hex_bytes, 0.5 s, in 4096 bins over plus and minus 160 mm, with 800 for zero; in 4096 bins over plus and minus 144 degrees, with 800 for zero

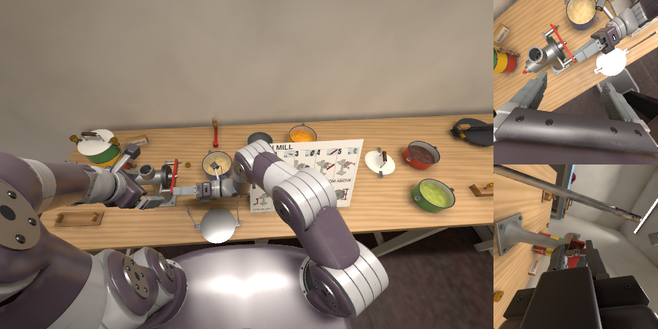R -244 694 358, -100 1 -6, 2 -88 -47, 35. L -275 521 275, 10 90 42, 76 20 -61, 94. Base. Head -3 56. Camera 863, 0 83 56, 100 0 0

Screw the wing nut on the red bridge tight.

7FB81B7FE8007FBB7EC47800800800800800800000800800800800800
